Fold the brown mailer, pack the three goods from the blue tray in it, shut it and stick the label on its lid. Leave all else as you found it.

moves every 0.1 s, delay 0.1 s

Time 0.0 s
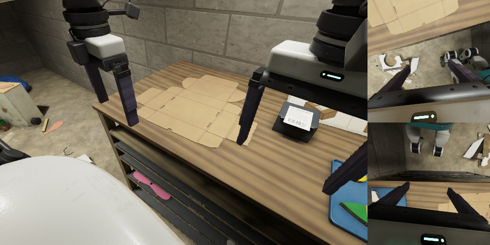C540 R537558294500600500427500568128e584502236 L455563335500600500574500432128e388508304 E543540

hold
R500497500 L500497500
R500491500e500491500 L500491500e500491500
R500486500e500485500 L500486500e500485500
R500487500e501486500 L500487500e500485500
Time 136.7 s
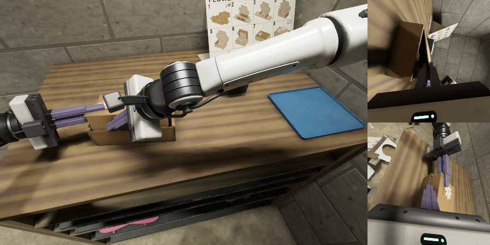C550 R448587319430568522484455588000e567519305 L441584333589515544500406534008e362554233 E497550

R502503500488512504500 L500502497499501500500
R501502499488512504500 Le501504498
R500502498489511503500 L500503498500501500500
R500503497491510503500
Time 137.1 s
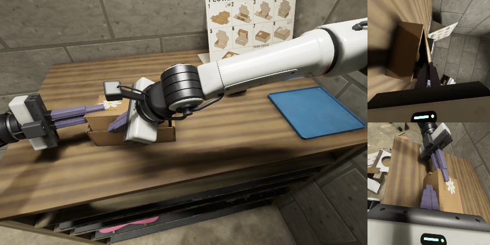C550 R449588319430568523501470595000e569524306 L441584332589515543500406533007e362556233 E497550

R500507497494506502500 Le501504499
R500510498497502501500 L500502499499501500514
R499506499
R500503499500500500500
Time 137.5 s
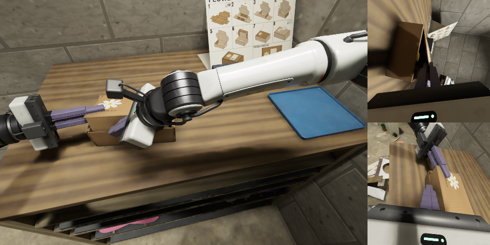C550 R449590318431568523514481597000e569529306 L441584332589515543500405532007e363557232 E497550

hold
L498499499
L488498494e499499491
L476496489e497495484
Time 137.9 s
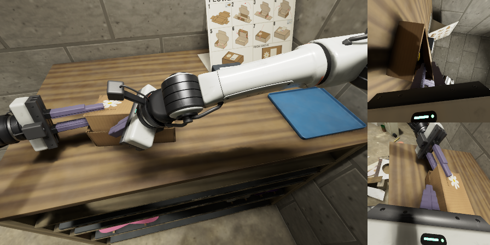C550 R449591318430568523514481597000e569529306 L441584332589515542500406533022e363557232 E497550

L470496487e496491483
L469496487e496489483
L470496486500500500500e498493484
L473496487e499496485
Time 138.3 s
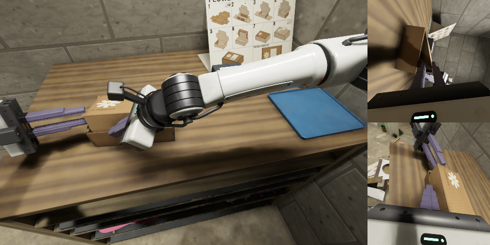C550 R449590318430568523514481597000e569529306 L429582326589515543500406533021e361554225 E497550

L484497492e500499491
L495499498
hold
hold
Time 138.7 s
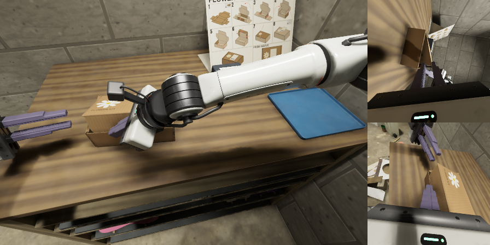C550 R449591318430568523514481597000e569530307 L422581323589515543500406533021e361553221 E497550

hold
hold
L500500500
L500499499
hold
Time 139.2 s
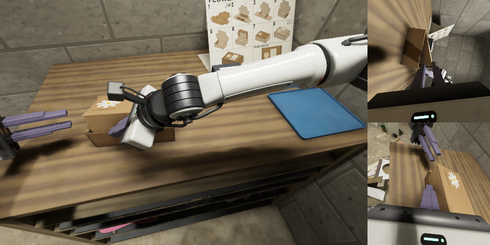C550 R449591318430568523514481597000e569530307 L422581323589515542500406533021e361553221 E497550

hold
hold
R503484498500498499500
R507466497500495499500e509468494
R509459500500496500500
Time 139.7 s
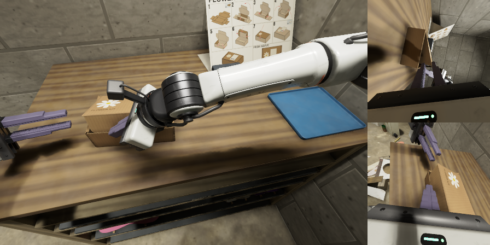C550 R449588317430568522513481597000e570527306 L422581322589515542500406533021e361552221 E497550

R511464506
R512476519
R511489531
R508504536
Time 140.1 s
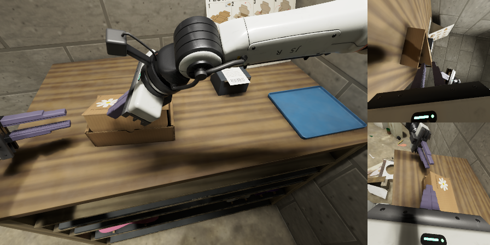C550 R454572321430568520509481598000e576517303 L422580322589515542500406533021e361552221 E497550

R503515532
R501521518e498511503
R500524504
R500524498
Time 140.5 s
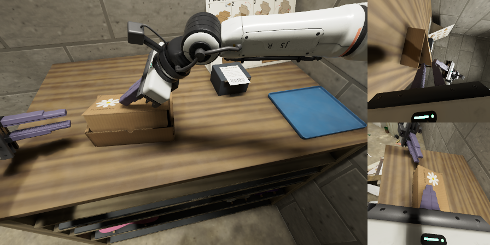C550 R456578333430568519509482598000e577522304 L422581322589515542500406533021e361552221 E497550

R500524497
R501520498
R501515499
R501509499
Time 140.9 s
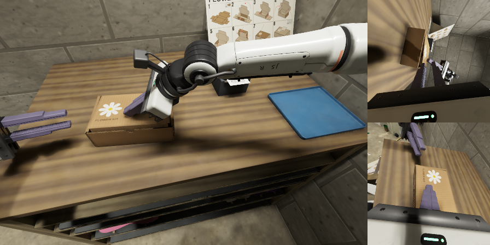C550 R456586332429568520509481598000e576527305 L422581322589515542500406533021e361552221 E497550

hold
hold
hold
R503483501501500499500
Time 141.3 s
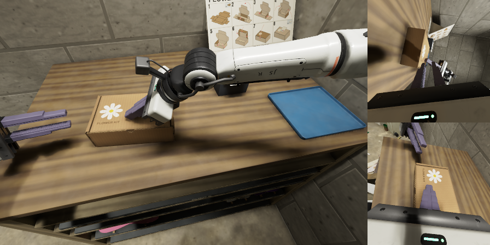C550 R456589332430568520509481598000e576528305 L422581322589515542500406533021e361552221 E497550

R509467503504500499511
R522471508509500499500
R535484512514500498520e530486487
R541490514517500498500
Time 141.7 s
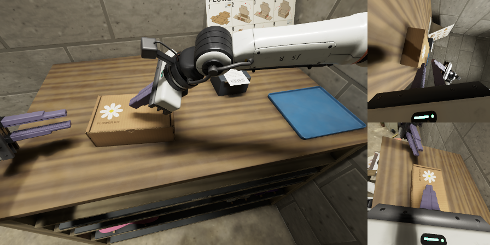C550 R464579335431567527509471595000e581522303 L422581322589515542500406533021e361552221 E497550

R542492513517500497524 L501499501500500501500
R542493514517501497500 L505492503500501505500e499495503
R542494514517501497500 L508486506500503510503e498492507
R543496513517501497500 L511489509500504514500e499497511
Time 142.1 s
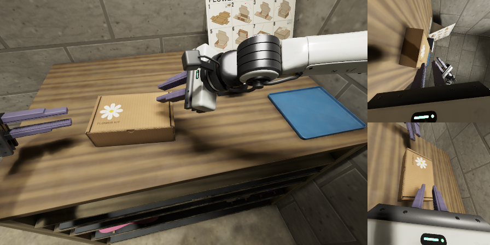C550 R483575341434560545508446584024e597521295 L423579323589520541505406533021e361552221 E497550

R542497514517500497500 L513496511500504517504e501504517
R542497514517500497500 L514498512500505518500
R542498514518501498500 L513498512500505518500
R542499513518501498500 L513498512500504518500
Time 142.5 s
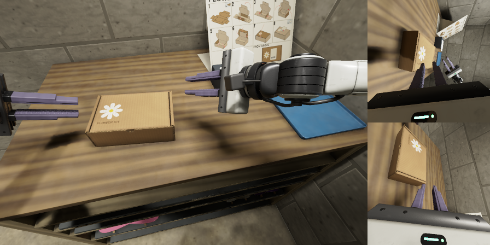C550 R502573347436548560506426567024e613527283 L429576328584542535532411532025e361552229 E497550

R541500512517500497500 L512498512500504518500
R533501510513500498500e518520472 L509498510501503514503e505504520
R524501508510501499500e513520478 L506499508501502511500
R521501507509501499500e510516481 L505500506500503510500
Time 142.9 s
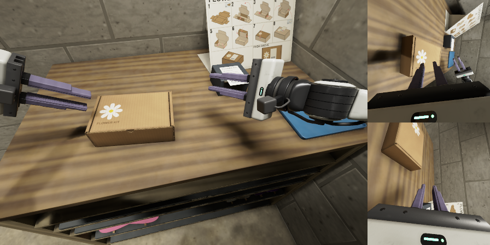C550 R518574352438535570504412548024e624536269 L433576333573561531554421529028e364556242 E497550

R521501507509500499500e508521480 L505499506500503509500
R520502506508500499500e506528479 L506499506500502508500
R520502505508501499500e505528478 L506498506500502508500
R520502505508501499500e503523480 L505499506500502508500
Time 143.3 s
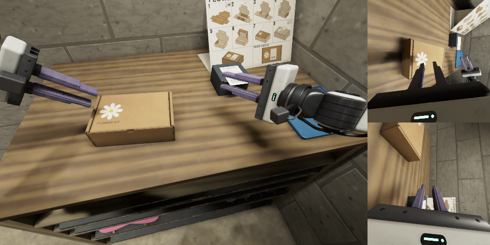C550 R527574355439527574502407536024e627546261 L436575335565571528565429527028e367556251 E497550

R520502506508500499500e502521481 L505499505500502508503
R521503507509500499500e501522480 L506499506500502509500
R524504507510501499500e499522480 L506498507501503511500
R526505508511501499500 L507498508500503512500
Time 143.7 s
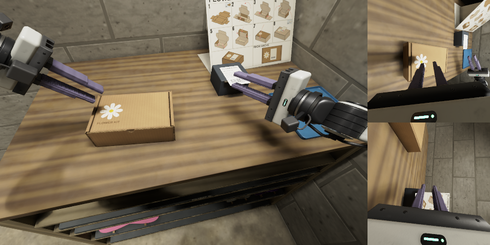C550 R535575357439519577501403525024e629555252 L438575338557578526574437525028e371555259 E497550

R524510508510501499500 L508498509500503513500
R522519509509501499500 L509497511500504516500
R515528509507501499500 L510496512500504518500
R506536508 L510496513500505518500
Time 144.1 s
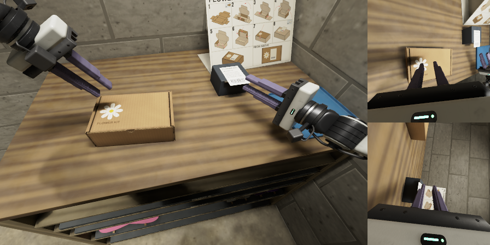C550 R545580360440508580499400510024e627566244 L441574342541588523587454521031e378551272 E497550

R500530505 L510496512501505518503
R499514502500500500500 L510496512501505518500e525475525
L510495512500504518504e526468523
Re501498500 L510494513500504518500e526465519
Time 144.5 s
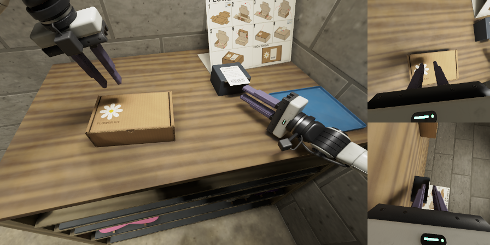C550 R547592363440506580499400506024e623574244 L446572348513597521598484513032e390542285 E497550

L508496510501504514500e519472512
L503498505501502506500
L500499501
hold
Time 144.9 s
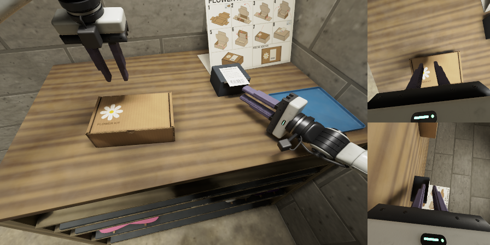C550 R547592363440506580499400507024e623574244 L449571352498598521600500509035e398532291 E497550

hold
hold
hold
R499500510
R497500520e499496522
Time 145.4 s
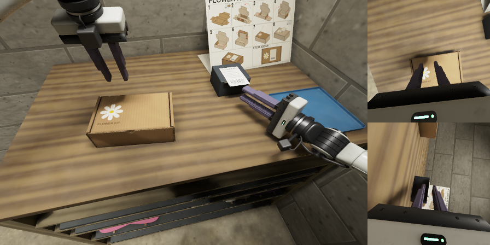C550 R547592363440506580499400507024e623574244 L449571352498598521600500509035e398532291 E497550

R497500523
R498500521
R498499516
R498500512
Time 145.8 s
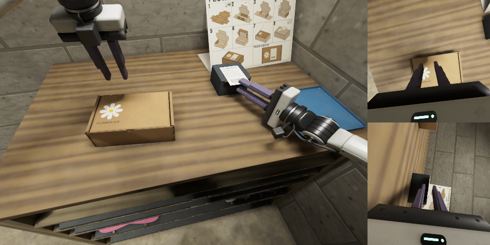C550 R545591373440506580499400506024e621571253 L449570352498598521600500509035e398531291 E497550

R499500507
hold
hold
R500500500500500500476
hold
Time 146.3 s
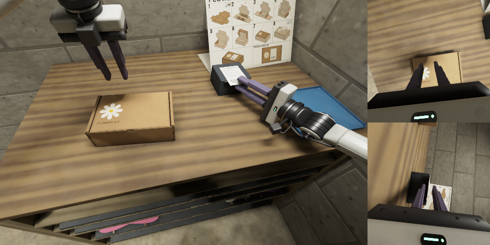C550 R545591375440506580499400507024e620571257 L449570352498598521600500509035e398531291 E497550

hold
hold
hold
hold
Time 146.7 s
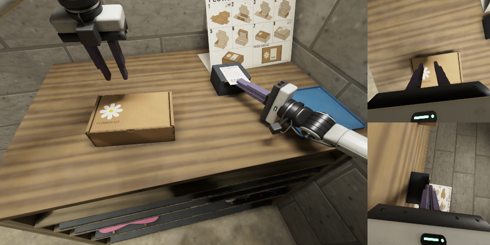C550 R545591375440506580499400506000e620571257 L449570352499598521600500509035e398531291 E497550

hold
Re502495502
hold
Re503491503
Re503489505
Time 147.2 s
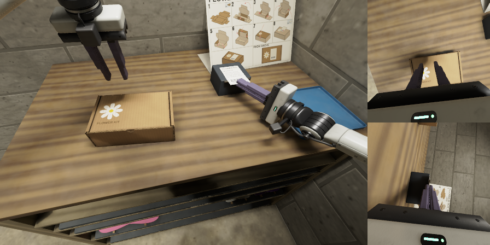C550 R545591375440506580499400506000e621570257 L449570352498598521600500509035e398531291 E497550

Re503489505
Re503489505
Re503489505
Re503488506
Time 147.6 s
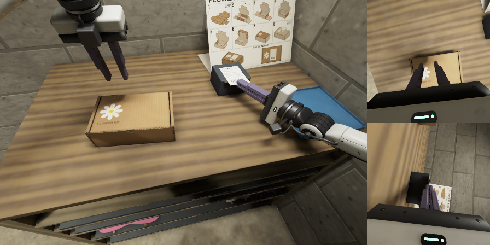C550 R545591375440506580499400506000e622566259 L449570352498598521600500509035e398532291 E497550

Re503487506
Re502488506
Re502487506
Re501486508
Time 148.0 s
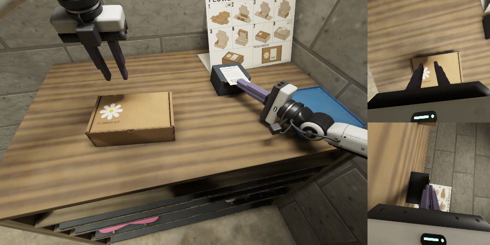C550 R545591375440506580499400506000e623560262 L449570352498598521600500509035e398531291 E497550

Re501485508
Re500486508
Re500485508
Re499485509
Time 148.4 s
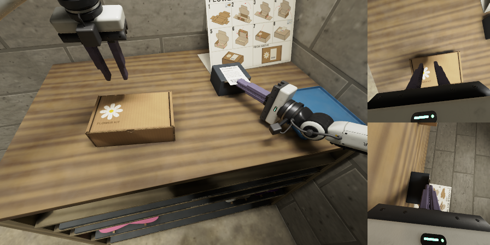C550 R545591375441506580499400506000e623554265 L449570352498598521600500509035e398532291 E497550

R500500499e499488507
R500493497e503489499
R500483494e506490493
R501474492
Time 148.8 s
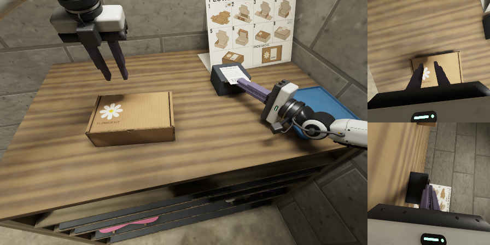C550 R545589374440506580499400507000e623548268 L449570352498598521600500509035e398531290 E497550

R499471491
R488474488
R474480484500501500500
R462487481e496496509
